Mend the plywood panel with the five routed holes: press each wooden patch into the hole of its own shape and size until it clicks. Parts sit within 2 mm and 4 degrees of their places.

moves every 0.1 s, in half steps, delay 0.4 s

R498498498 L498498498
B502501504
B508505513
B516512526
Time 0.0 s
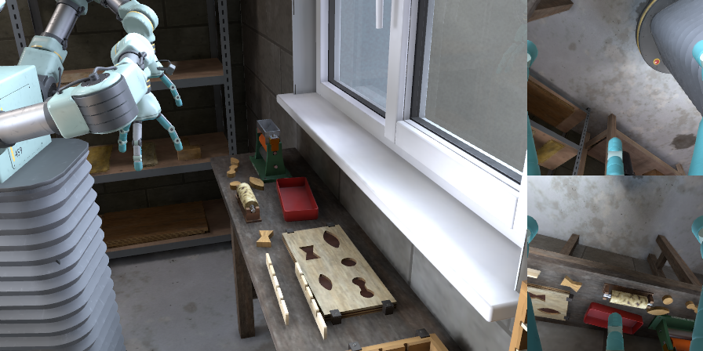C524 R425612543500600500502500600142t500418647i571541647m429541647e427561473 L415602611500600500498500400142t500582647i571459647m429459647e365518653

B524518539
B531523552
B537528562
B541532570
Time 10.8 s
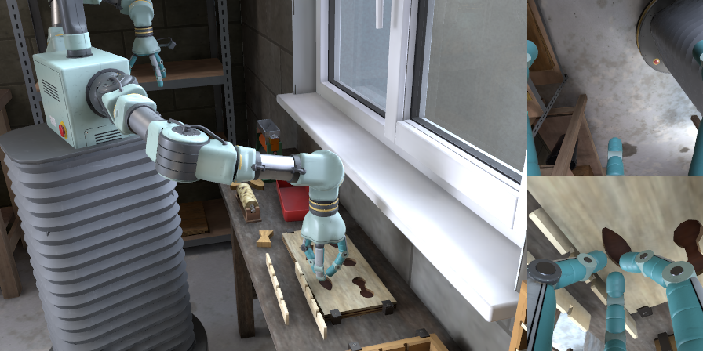C524 R527663485500600500568500427014t500483646i512507646m488507646e459587475 L396602701500600500559500419142t500582647i571459647m429459647e330518704

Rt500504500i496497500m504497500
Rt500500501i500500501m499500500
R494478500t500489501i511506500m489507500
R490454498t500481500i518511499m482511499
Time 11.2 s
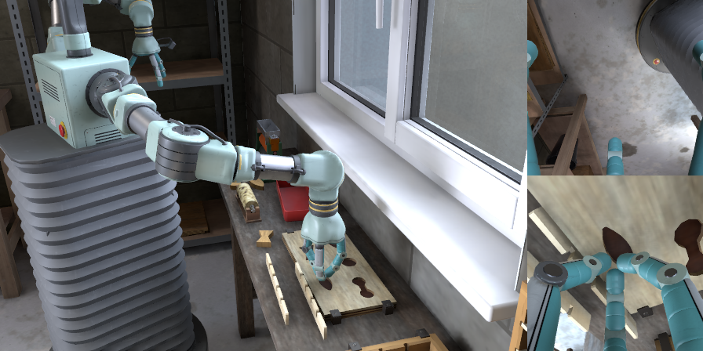C524 R527663485500600500568500427005t500488646i509505647m492505647e459587475 L395602701500600500559500419142t500582647i571459647m429459647e330518704

R476432495t500476499i523514499m476514500
R460424493t500477499i522513500m478513500
R448430489t500485500
R448442489
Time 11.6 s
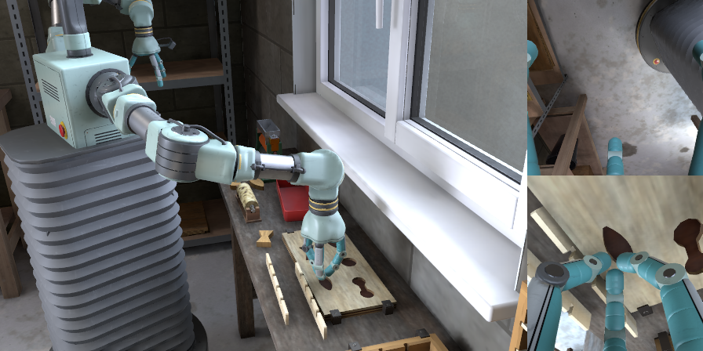C524 R526662485500600500568500427013t500484647i512507647m488507647e459587475 L396602701500600500559500419142t500582647i571459647m429459647e330518704

R456456491e462502483
R468468493e472504489
R480480497m499500500
hold
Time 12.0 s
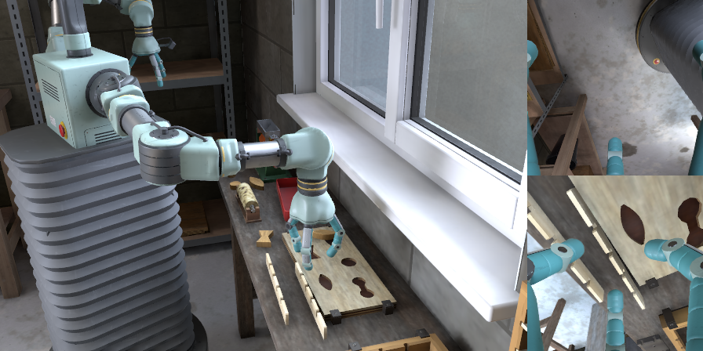C524 R520649484500600500568500427066t500458647i535520647m465521647e452587471 L395602701500600500559500419142t500582647i571459647m429459647e330518704

hold
hold
hold
hold
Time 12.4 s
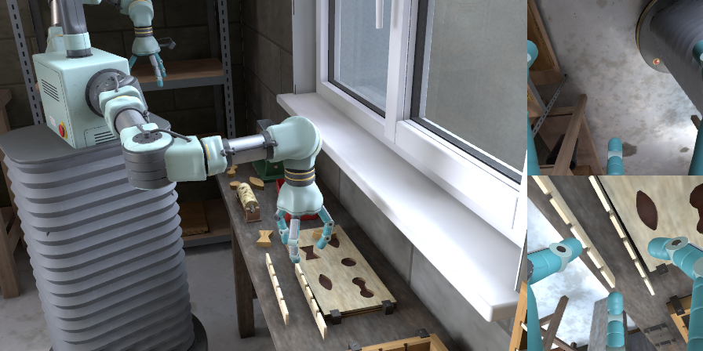C524 R514644483500600500568500427070t500457647i537521647m463521647e446587468 L396602701500600500559500419142t500582647i571459647m429459647e330518704

R498498502
hold
hold
R496496502
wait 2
R500498510500512498500t500502500i498499500m502499500
R505500520500528498500t500505500i496497500m504498500
R511504532500546498500t500505500i496497500m504498500
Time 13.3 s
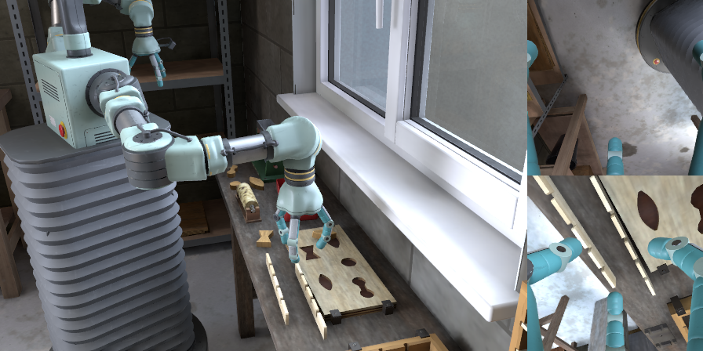C524 R514645483500600500568500427070t500457647i537521647m463521647e446587468 L396602701500600500559500419142t500582647i571459647m429459647e330518704

R513506540498560498500t500504500i496498500m504498500
R515508546498568498500t500504499i495497499m505497499e528510513
R515508550498572498500t500501500i498499500m502499500e530512515
R515508550500574498500e534510517
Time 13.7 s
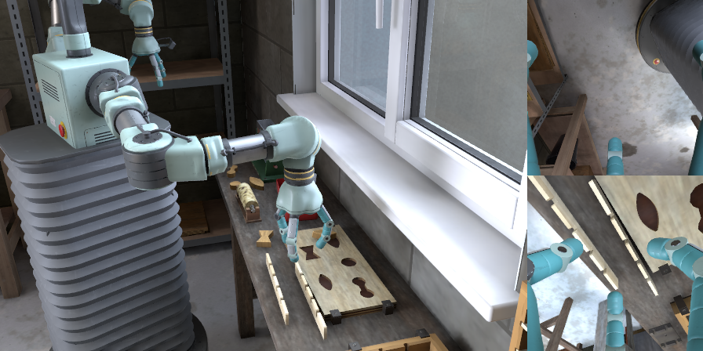C524 R515645484500600500563500422066t500459647i536520647m464521647e446588468 L395602701500600500559500419142t500582647i571459647m429459647e330518704

R515508550500576498500e532506517
R515508550498576498500e537500519
R515508550498576498500e539498521
R515508550498576500500
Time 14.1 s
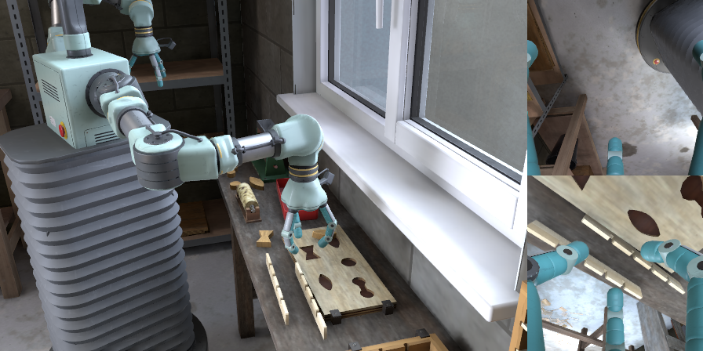C524 R518647492501600499528498404056t500464646i531518646m469518646e450589470 L396602701500600500559500419142t500582647i571459647m429459647e330518704

R515508550498576498500
R515508550498576498500
R515506550498574498500
R517506550500574500500
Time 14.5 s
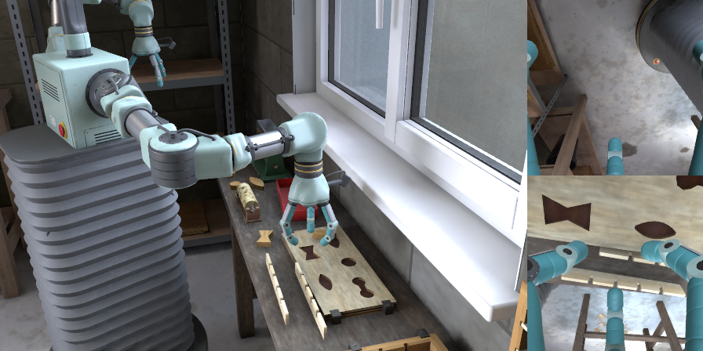C524 R521649501501600497481497402057t500463647i531518647m468518647e456590474 L395602701500600500559500419142t500582647i571459647m429459647e330518704

R517508550500576500500
R515510550498576500500
R515510550498576500500
R515508550498576500500
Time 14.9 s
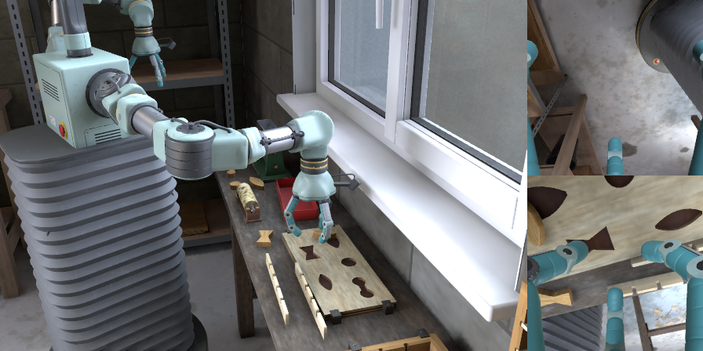C524 R524651510499600496439496421057t500463647i531518647m468518647e463587478 L396602701500600500559500419142t500582647i571459647m429459647e330518704

R515508548498576500500
R515510548498574502500
R515512546500572502500
R513510542500564500500
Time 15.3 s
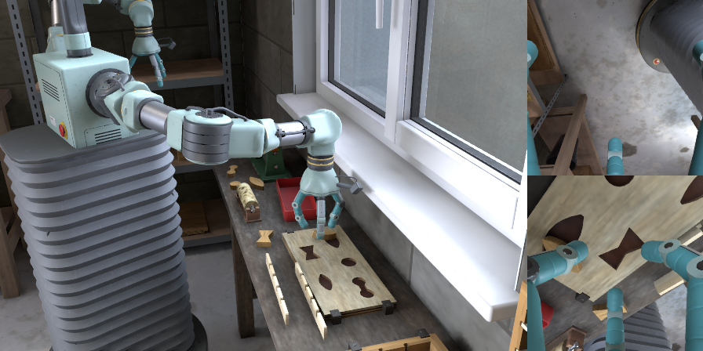C524 R528653519497600495410495457057t500463647i531518647m468518647e471582483 L396602701500600500559500419142t500582647i571459647m429459647e330518704

R511510534500554500500
R507510526500538500500
R502512518500524500500
R500508512500512500500
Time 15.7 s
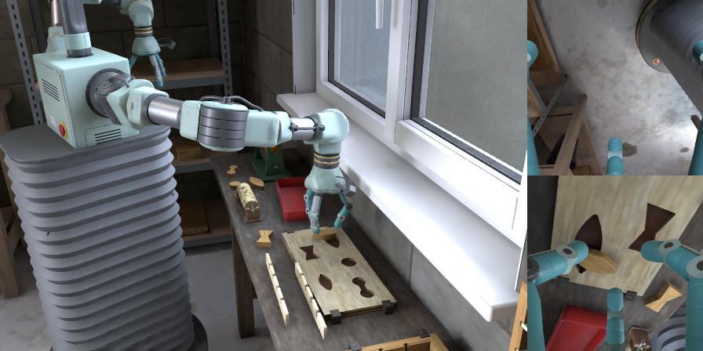C524 R531656527494600496400494502057t500463647i531518647m468518647e478579490 L395602701500600500559500419142t500582647i571459647m429459647e330518704

hold
hold
hold
hold
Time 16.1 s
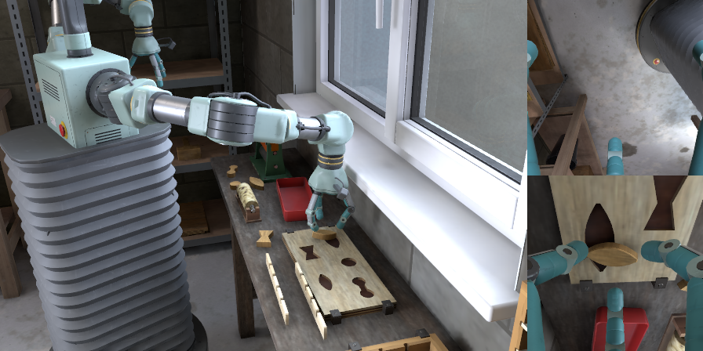C524 R533658533493600498404493529057t500463647i531518647m468518647e482579494 L395602701500600500559500419142t500582647i571459647m429459647e330518704

hold
R498496498
R498494498
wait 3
R500506500502502502500t500505500i496498500m504498500
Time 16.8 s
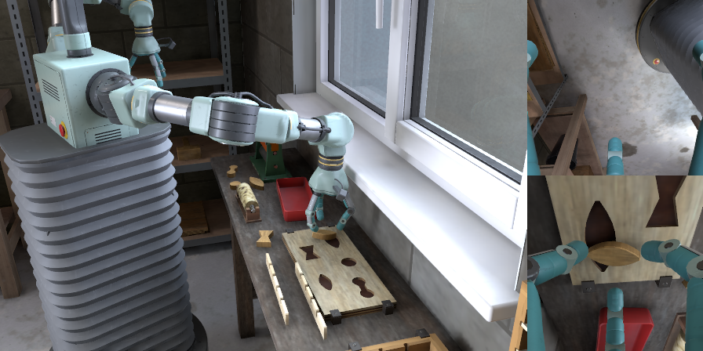C524 R533659533492600498405493531057t500463647i531518647m468518647e483579495 L395602701500600500559500419142t500582647i571459647m429459647e330518704

R500518498502504506500i495497500
R500528498502506508500t500505500i496498500m504497500
R498530498t500503499i496498499m504498499
R496524498502502504500t500507498i492496497m508495497
R494516500t500501500i499500500m501500500
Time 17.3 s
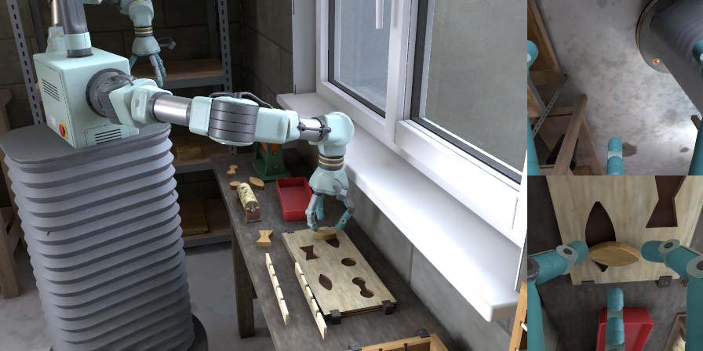C524 R533659533492600499405493531055t500464647i531517647m469518647e482579495 L395602701500600500559500419142t500582647i571459647m429459647e330518704

R496506500500500500500t500499501i502501501
hold
hold
R496498500t500504500i497498500m503498500
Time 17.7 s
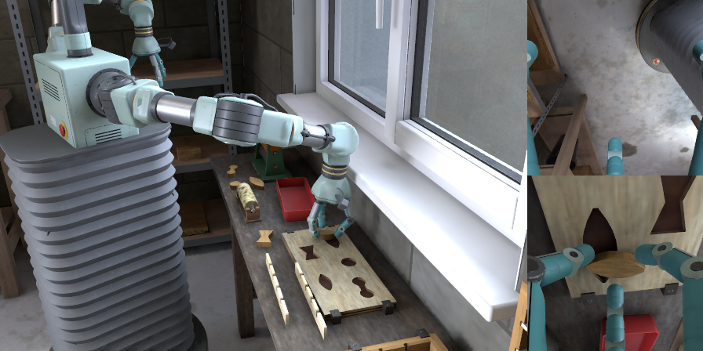C524 R533665533488599500406489533042t500471646i524514646m475515646e484580497 L396602701500600500559500419142t500582647i571459647m429459647e330518704

R496500500t500506500i496497500
Ri496497500m504498500
Rt500505500i496498500m504498500
Rt500505500i495498500m503498500
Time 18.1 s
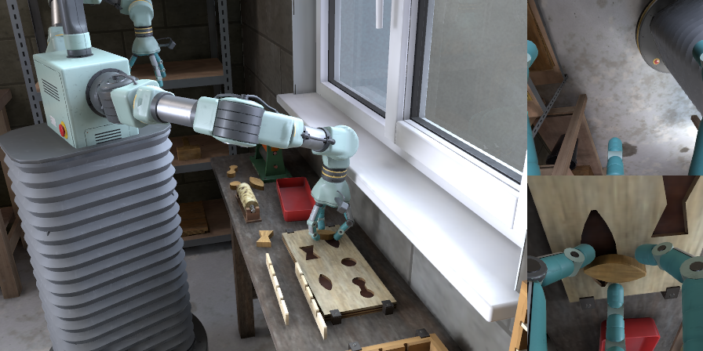C524 R533666533488599500406488533044t500470647i526515647m474515646e485580498 L395602701500600500559500419142t500582647i571459647m429459647e330518704

Rt500505500i495498500m504497500
Rt500500499i495497500m499500500
Rt500503499i497498499m503498499
Rt500507497i493496496m507495496
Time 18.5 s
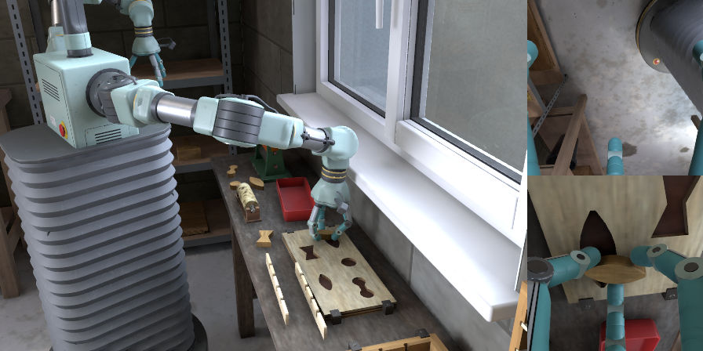C524 R533666533488599500406488533034t500476647i522512647m478513646e485581498 L396602701500600500559500419142t500582647i571459647m429459647e330518704

R496494500t500510496i490495494m512493494 Lt500496500i496502500m504502500
R490476504i490495495m512493495 Lt500488500i489506500m511506500
R482454512 Lt500488500i490506500m510506500
R463436533502500500500i491496496 Lt500490500i491506500m509506500
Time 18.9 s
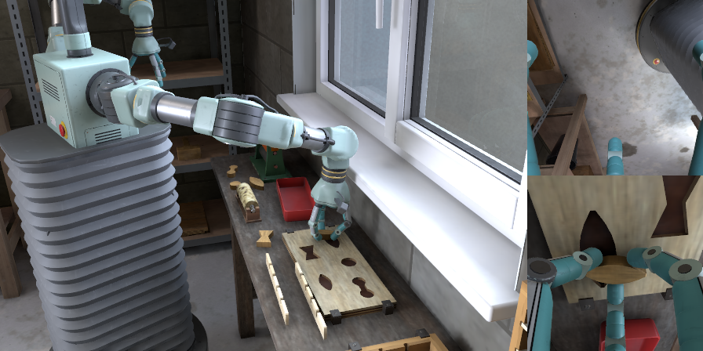C524 R533666533488599500406489533030t500478647i519511647m478513647e485581498 L395602701500600500559500419142t500582647i571459647m429459647e330518704

R443432555506500502500 Lt500494500i491506500m509506500
R428434576520496505500 Lt500495500i490505500m510505500
R422440586534492509500 Lt500495500i490505500m510505500
R422448590546490511500 Lt500494500i490505500m510505500
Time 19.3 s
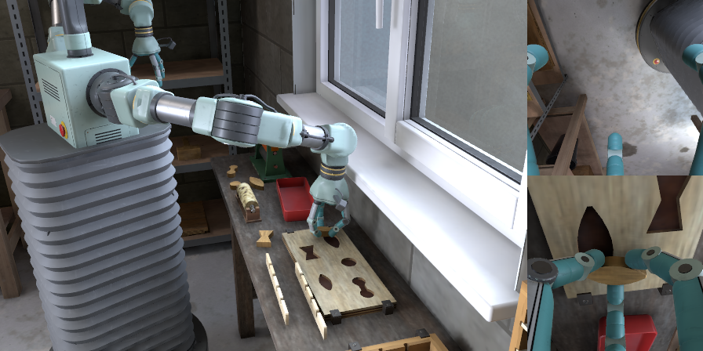C524 R532663534488599500406489533027t500480646i517510646m479512646e484580496 L396602701500600500559500419127t500572647i562464647m438464647e330518704

R422454592550490513500 Lt500492500i490506500m510506500
R424458596550490513500 Lt500492500i490506500m510506500
R427460600550490513500 Lt500491500i490506500m510506500
R429464604550490513500 Lt500492500i490506500m510506500
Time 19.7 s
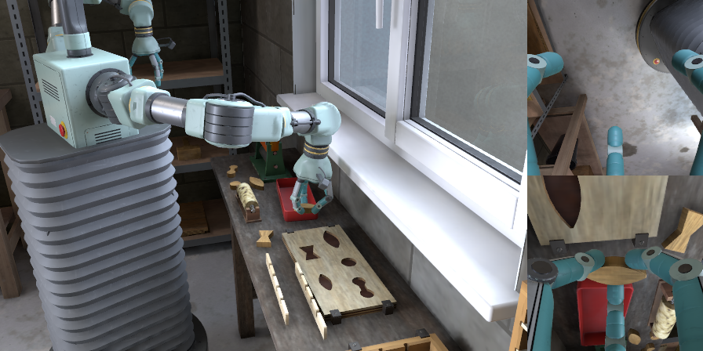C524 R521652546486598510406483530027t500480646i517510646m479512646e480579492 L395602701500600500559500419105t500564647i551471647m449471647e330518704

R433468608552490513500 Lt500492500i489506500m511506500
R435474612552490513500i491497496m512492494 Lt500490500i490506500m510506500
R439476614552490513500 Lt500488500i495503500m505503500
R441480616550490513500e535504535 Lt500488500i496502500m504502500
